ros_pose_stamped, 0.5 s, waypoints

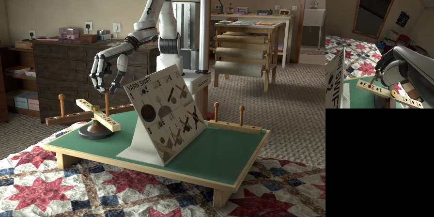R 849 112 992, 35 3 -94, 77 -58 27, 11, tips 21 51 176, 34 85 178, 8 82 177, -15 61 79, -31 59 72. Base. Camera 1986 886 1348, -86 -41 -30, -43 90 0
pose: {position: {x: 0.8495, y: 0.1118, z: 0.9918}, orientation: {x: 0.875, y: 0.450, z: 0.163, w: 0.069}}
gripper: {position: 0.0114}
thumb: {thumb_x: 0.0209, thumb_y: 0.0509, thumb_z: 0.1762}
index: {index_x: 0.0340, index_y: 0.0848, index_z: 0.1777}
middle: {middle_x: 0.0082, middle_y: 0.0822, middle_z: 0.1770}
ring: {ring_x: -0.0147, ring_y: 0.0606, ring_z: 0.0792}
little: {little_x: -0.0311, little_y: 0.0595, little_z: 0.0722}
base: {forward: 0.0000, left: 0.0000, turn_left: 0.000}

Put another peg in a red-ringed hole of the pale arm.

pose: {position: {x: 0.8462, y: 0.1146, z: 0.9848}, orientation: {x: 0.876, y: 0.449, z: 0.164, w: 0.063}}
gripper: {position: 0.0000}
thumb: {thumb_x: 0.0233, thumb_y: 0.0694, thumb_z: 0.1702}
index: {index_x: 0.0315, index_y: 0.0730, index_z: 0.1735}
middle: {middle_x: 0.0081, middle_y: 0.0762, middle_z: 0.1744}
ring: {ring_x: -0.0143, ring_y: 0.0605, ring_z: 0.0793}
little: {little_x: -0.0304, little_y: 0.0593, little_z: 0.0723}
